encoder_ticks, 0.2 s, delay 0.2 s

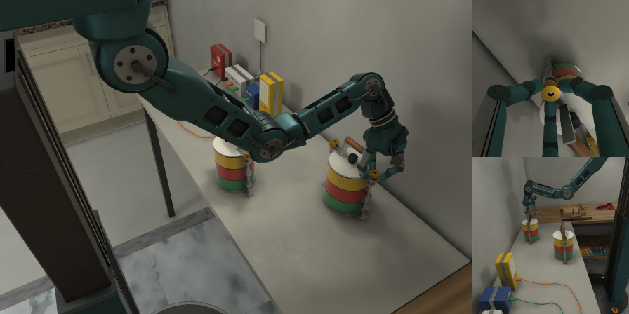R joints 2 37 72 -32 -85 -129, 609 -76 181, -1 0 -100, -54 84 0, 26, tips 0 -21 153, 19 11 152, -18 10 153. Torso joints 836. Base. Camera 8 -565 860, 30 69 -66, 90 -43 -4
2069,2469,2871,1683,1081,581,26,0,-21,153,19,11,152,-18,10,153,836,0,0,2048

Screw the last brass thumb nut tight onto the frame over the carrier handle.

2056,2534,2742,1599,960,852,8,0,-17,150,12,7,149,-10,6,149,836,0,0,2048
